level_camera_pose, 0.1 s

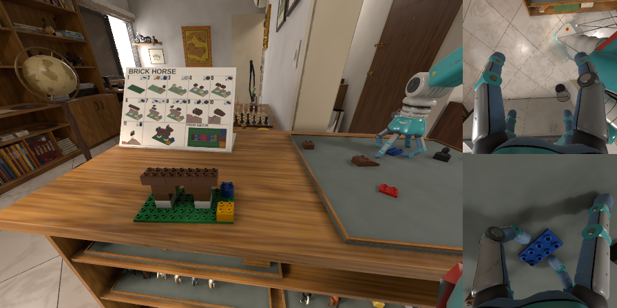R 550 257 501, 0 100 1, 42 1 -91, 42, tips 0 -27 111, 93 0 111, 0 28 110, -95 0 110. L -399 -213 -93, 1 100 0, 82 0 58, 126, tips 0 73 123, 73 0 123, 0 -73 123, -73 0 123. Base. Head -35 28. Camera 1093, 0 46 89, 100 0 0
R637564375500600501542501409042t500500500i500500500m500500500r500500500 L400447227501600500582500558126t500500500i500500500m500500500r500500500 B500500500 E500500

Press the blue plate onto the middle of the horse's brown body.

R637565375499600501542501409034t500505500i502500497m500496501r498500498 L401447227501600500582500558126
